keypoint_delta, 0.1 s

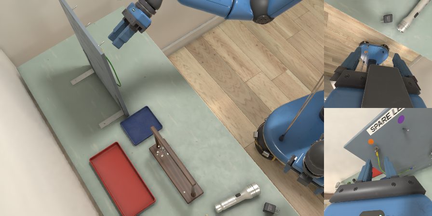R -235 965 706, -73 39 -56, -43 39 82, 36. L 320 1157 302, 0 100 0, -77 0 64, 94. Base. Camera 1338, -8 90 43, 100 9 0

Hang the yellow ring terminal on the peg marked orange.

R531494524501499499501499498 L500500500 B500500500
